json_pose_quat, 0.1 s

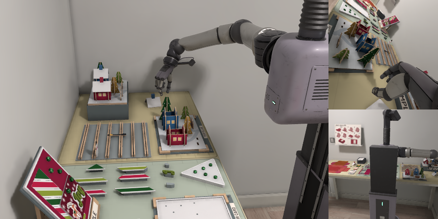R 352 -524 90, 0 3 -100, 73 69 2, 16, tips 13 19 105, 13 60 105, 5 37 63, -9 34 56. Base. Camera 488 745 614, -10 -90 -43, -99 10 1
{"arm": {"position": [0.352, -0.524, 0.090], "rotation": [0.009, -0.394, -0.919, -0.015], "gripper": 0.016, "thumb": [0.013, 0.019, 0.105], "index": [0.013, 0.060, 0.105], "middle": [0.005, 0.037, 0.063], "ring": [-0.009, 0.034, 0.056]}, "base": [0.000, 0.000, 0.000]}

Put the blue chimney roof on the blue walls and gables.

{"arm": {"position": [0.372, -0.554, 0.087], "rotation": [0.005, -0.496, -0.868, -0.008], "thumb": [0.012, 0.019, 0.105], "index": [0.012, 0.060, 0.105], "middle": [0.005, 0.037, 0.062]}}
